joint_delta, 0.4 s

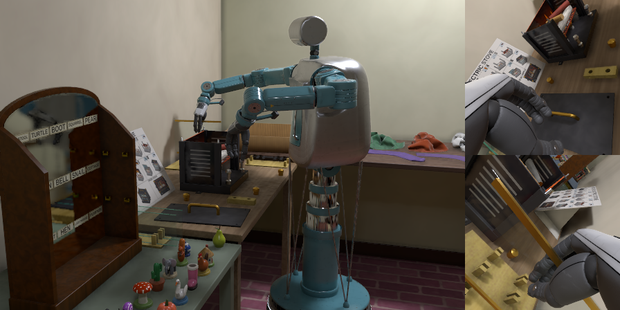R joints 84 66 -91 64 130 -60 -87, 531 -443 186, 14 -2 -99, 38 92 4, 0, tips 15 39 124, 23 53 125, 7 53 126. L joints 80 87 -77 93 121 -66 -62, 422 441 254, 0 0 -100, -50 87 0, 34, tips 15 -22 124, 24 -71 125, 6 -71 125. Torso joints 325. Base. Camera 601 2173 644, -9 -97 -22, -100 9 0

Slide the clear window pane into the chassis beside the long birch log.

R661603449756360555835500t502518493i499494497m499490495 L500500500500500499500499t500500500i500500500m500500500
